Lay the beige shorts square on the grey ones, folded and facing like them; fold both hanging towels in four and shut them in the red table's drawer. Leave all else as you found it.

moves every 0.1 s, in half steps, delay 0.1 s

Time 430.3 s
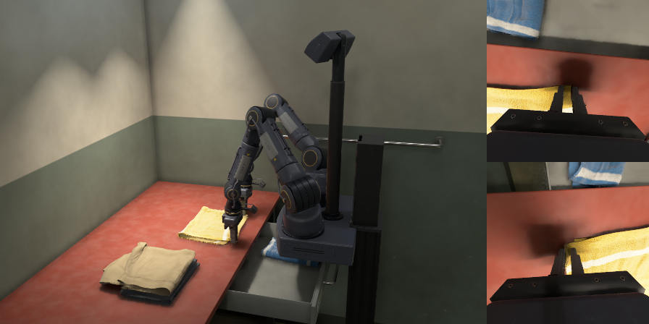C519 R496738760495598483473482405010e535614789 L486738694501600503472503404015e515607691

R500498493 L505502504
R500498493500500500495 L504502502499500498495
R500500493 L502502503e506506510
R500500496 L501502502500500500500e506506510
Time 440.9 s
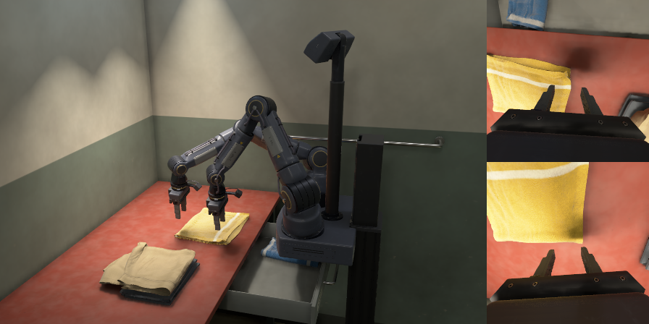C519 R428714706498599517472516405051e496634728 L472715686505599516473517405051e515593673

R496502470503500501500
R501500490
hold
hold
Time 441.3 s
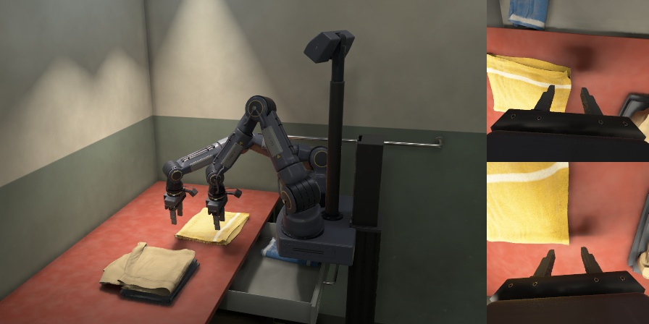C519 R427715700499598519472518406051e496637724 L472715686505599516473517405051e515593673

hold
L502498499
R501498502
hold
L503498501
hold
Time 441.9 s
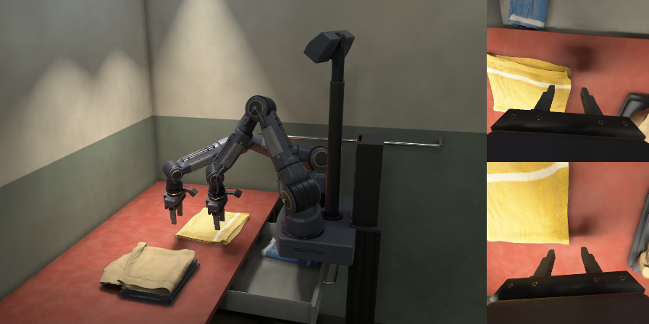C519 R427715701498598519472518406051e495637724 L472715686505599516473517405051e515593673

hold
R503498501
R505504504 L503504501
R505514509 L504514502
R507528512 L504528507e480518514
R508542514 L505540509e471526517
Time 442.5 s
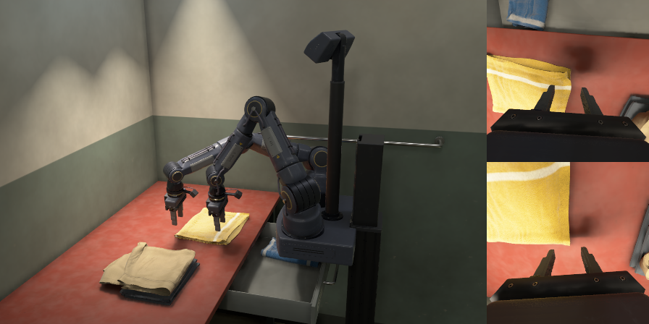C519 R427718702498598519472517406051e495637725 L473718687505599516473517405051e513594674

R508550514 L505548509e465530516
R507552512 L504552507e461532512
R507550508 L503552505e460534510
R505550504 L504552502e459534506
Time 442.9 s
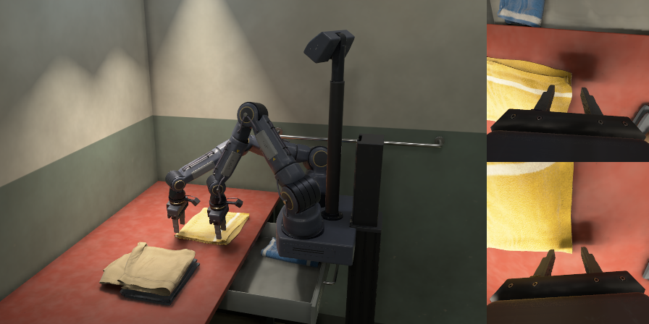C519 R428729705498598519472518406051e494642727 L473729688505599516473517405051e505601677

R503546501 L503546501e463532504
R503536501 L503536501e470526501
R502520499 L503520501e481516500
Le491508501
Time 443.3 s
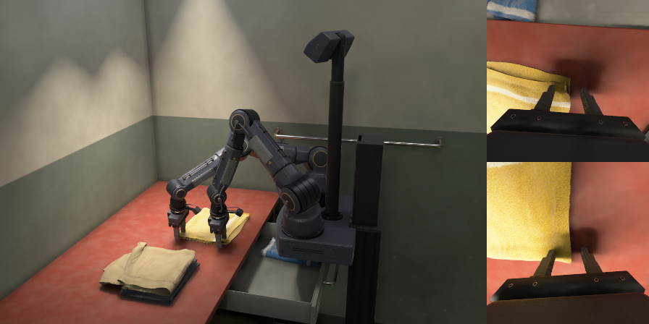C519 R429737705498598519472517406051e493647726 L474737688505599516473517405051e499606677

R503502501
hold
hold
R503502505500500500493 L502500503502500499493
R504502507500500500486 L502500508502500499486
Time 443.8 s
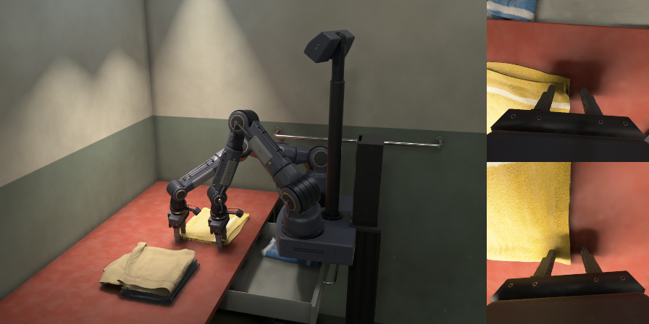C519 R429737705498598518472517406051e493646727 L474737689505599516473517405051e499606677

R504504511 L503500510
R504502511502500499488 L505502509500500500485
R504502511 L504502507
R505502509501500502494 L504500507498500501495
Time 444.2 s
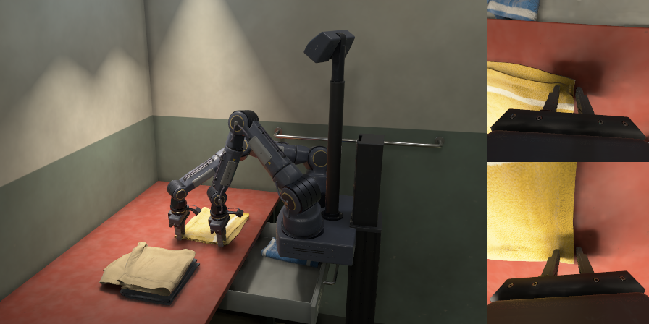C519 R429738706499598518472517406031e493646728 L474738690505598517473518405030e499607678

R505502509 L504500507
R505502509500500500495 L504500507501500502495
R505502509 L503500505
R504502507502500499494 L503500505500500500494
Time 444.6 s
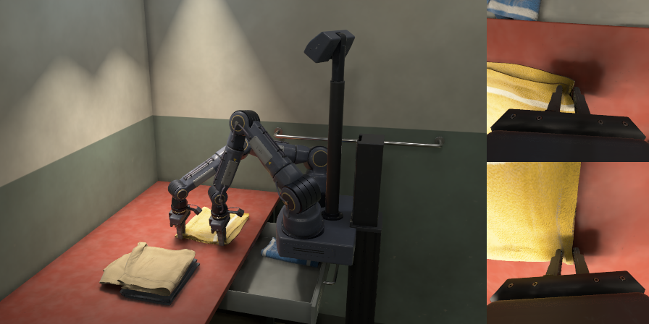C519 R429738708498598518472517406021e493645729 L474738692505598517473518405021e500607679

R504500507 L504500507
R504500507500500500494 L504500507500500500495
R505500509 L504500507
R504500507500500500494 L504500507500500500493
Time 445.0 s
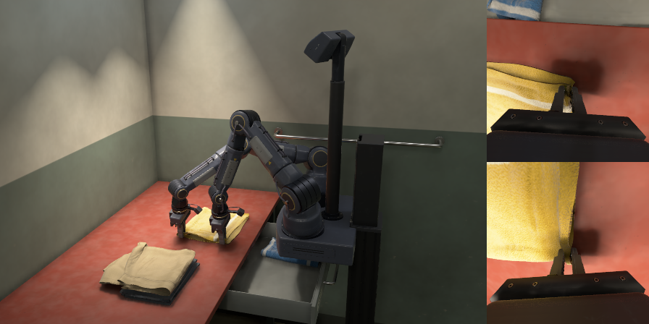C519 R430738709498598519472517406012e493644730 L475738693505598517473517405013e500607680

R504500507500500500494 L504500507500500500493
R503502505500500500495 L505500504500500500495
R503502505500500500495 L504500502500500500495
L504500502500500500495
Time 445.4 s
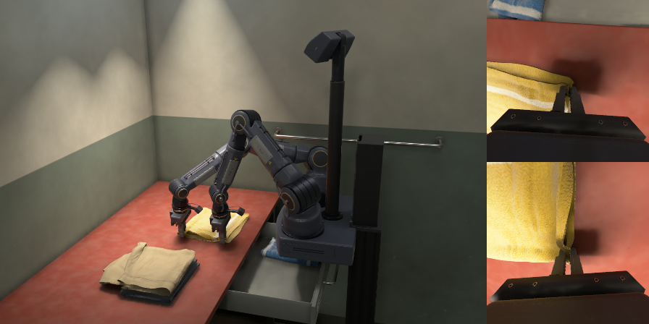C519 R430738710499598519472517406008e493644730 L475737694504598517473517405009e501607680

hold
L503502501
hold
hold
R501488502498500501500 L503488501
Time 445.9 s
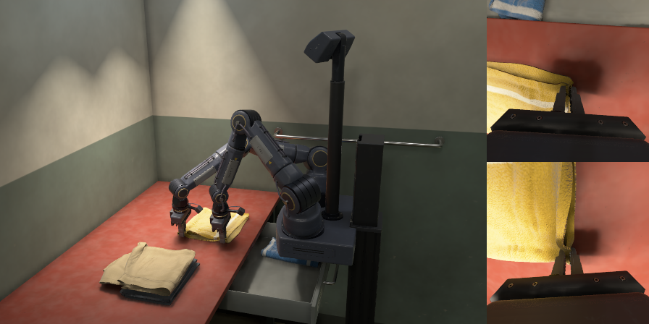C519 R430738710499598519472517406008e493644730 L475737694504598517473517405008e501607680

R503472501 L505474501e525486506
R503454501495498503500 L507456500
R504442500492498502500 L507444500
R503434501492500502500 L507436503
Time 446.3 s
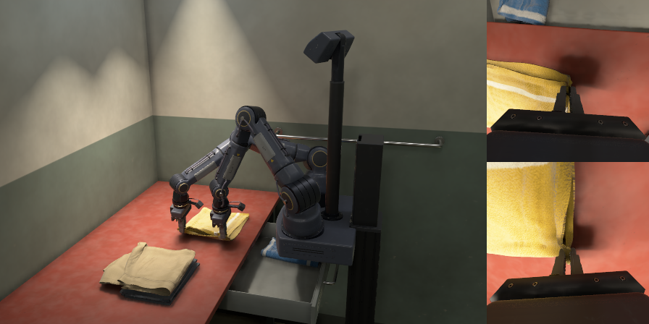C519 R430729710497599515472514405008e495637734 L475729694504598517473518405007e508601680

R504436500492500502500 L507436503
R505436501492500502500 L507438503
R507438503492500502500e515466529 L507440503
R507450503494500501500 L507450503
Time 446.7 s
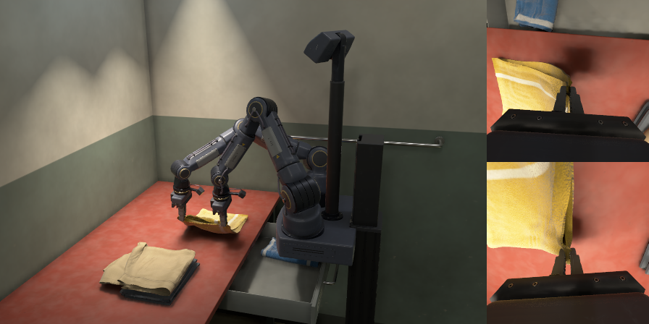C519 R431716710495599509472508404008e498628739 L476716695504598517473517405007e518594677

R504462502494500501500 L507462503
R502480499 L505482501
R503492501 L503494501
hold
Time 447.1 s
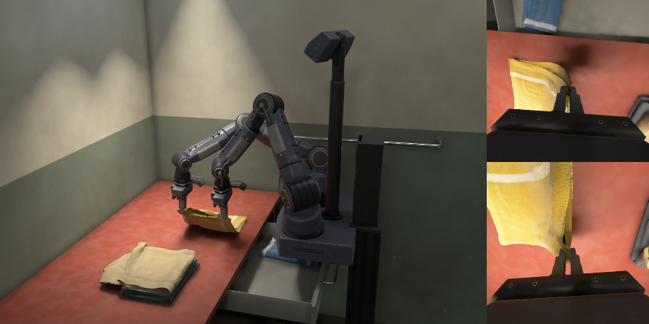C519 R432711711495600507472505404008e500626741 L477711695504598517473517405007e522591676

hold
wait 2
R500482500 L503482501e513498502
R501464502498500501500 L504464502e524490497
R501442502495500503500 L505442504e535482488
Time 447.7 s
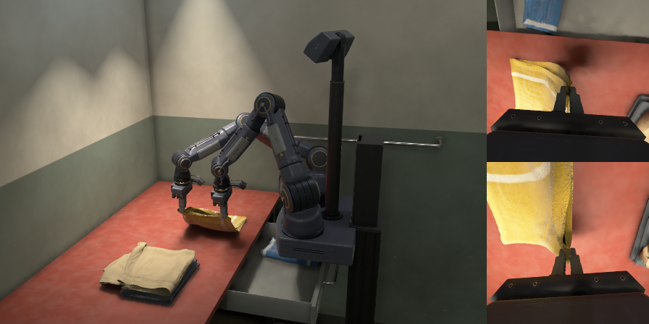C519 R432708711495600506472505404008e501624742 L477708696505598517473517405007e525590676

R501428502493498504500 L505428504
R500422500493498504500 L502422503
R500420500493500504500 L501420502
R499418498493500504500 L503420501
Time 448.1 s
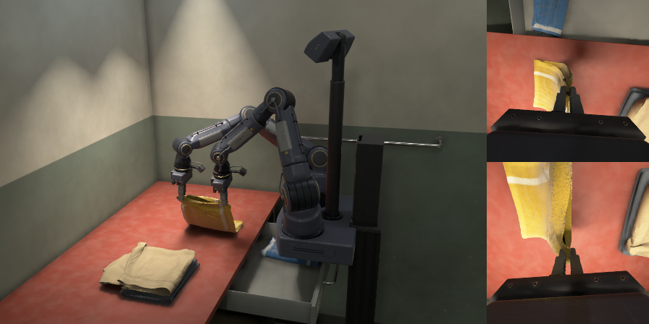C519 R431692711492600501473499404008e505617744 L477692696504598517473518405007e534585670

R501420497495500503500 L503424498e531486474
R499418494495500503500 L501420497e530486475
R498422492495500503500 L501422495e524488474
R495420491496500505500 L500420493
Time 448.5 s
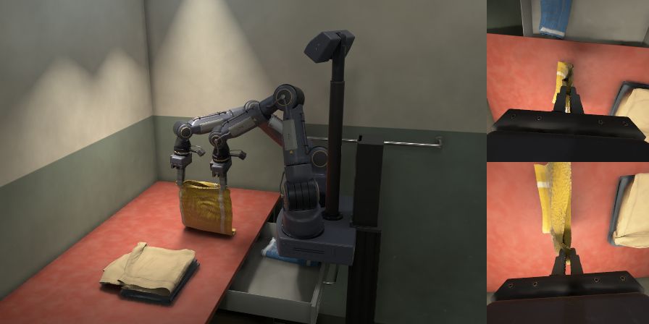C519 R431675710490599497473495404008e508612744 L477675696504598517473517405007e541581663

R495424487496500505500 L499426491
R495434487 L498438492
R497454490498500501500 L499454491
R499478494498500501500 L500476496
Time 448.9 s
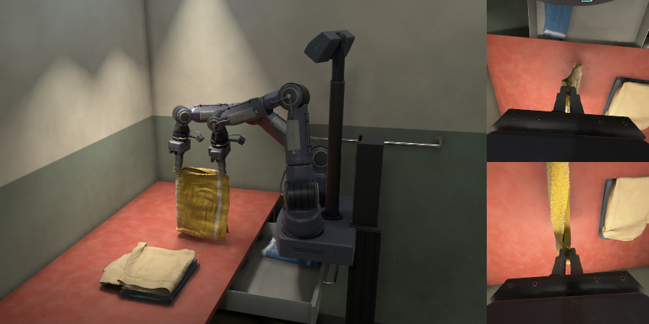C519 R430662708488599495473492404008e509610741 L476662694504598517473517405007e543579657

hold
R501498502
hold
hold
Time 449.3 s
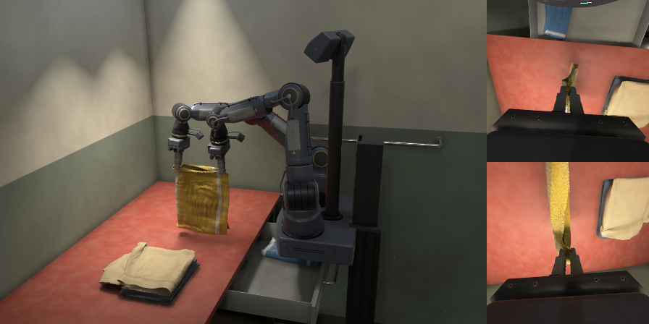C519 R430661708488599495473491404008e509610740 L476661694504598517473517405007e543579657

B499501500
B494503500
B486507500
B477511500
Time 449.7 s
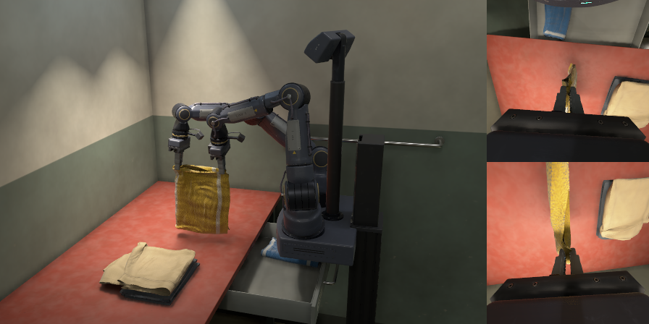C519 R431662706488599494473491404008e511610739 L478661693505599517473517405007e545579655

B468516500
B461520500
B453524500
B448527500
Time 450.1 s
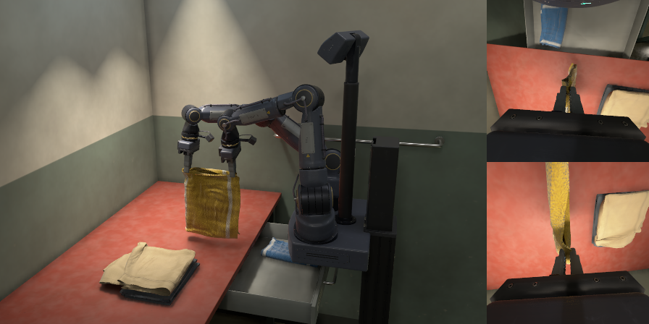C519 R445661694488599494473491404008e525610726 L491661680504598517473517405007e559579643

B444529500
B441530499
B438531499
B437532500
